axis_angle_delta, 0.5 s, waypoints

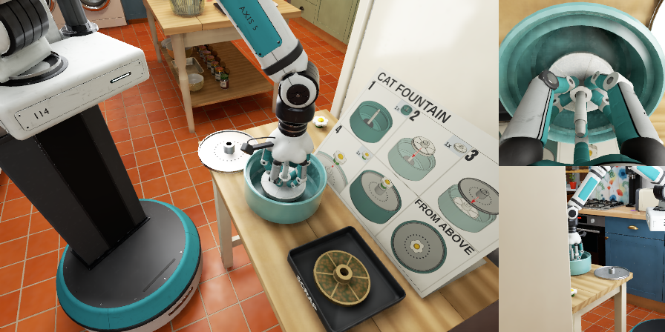R 567 247 64, 0 0 -100, 0 100 0, 23, tips 0 -21 146, 19 -6 146, 11 15 146, -12 15 146, -20 -6 146. Base. Camera 761 -185 573, -40 58 -71, 81 58 2

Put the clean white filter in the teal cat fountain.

position: 0.1 0.0 0.1; rotation: 0.94 0.28 -0.19 0.1; gripper: 2.8; thumb: 0.0 -0.3 0.0; index: 0.3 -0.1 0.0; middle: 0.2 0.3 0.0; ring: -0.2 0.3 0.0; little: -0.3 -0.1 0.0
base: 0.0 0.0 0.0
